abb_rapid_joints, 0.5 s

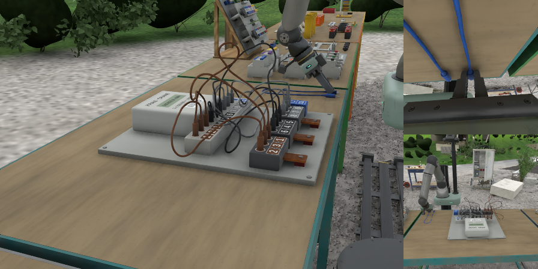R joints -2 41 -18 124 0 55 -18, 295 -102 816, -64 -3 -77, 5 -100 0, 11. Torso joints 502. Base. Camera 195 1307 1170, 34 -87 -35, -93 -36 -1
MoveAbsJ [-1.9,40.9,-17.6,124.1,-0.4,54.6,-18.0], vmax, fine, tool0;
g_MoveTo 11.1;
Set_torso [502.2];
Set_base [0.0,0.0,0.0];

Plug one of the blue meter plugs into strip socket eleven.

MoveAbsJ [-0.8,34.7,-16.7,124.9,-2.3,59.7,-23.3], vmax, fine, tool0;
g_MoveTo 0.0;
Set_base [0.0,0.1,0.0];
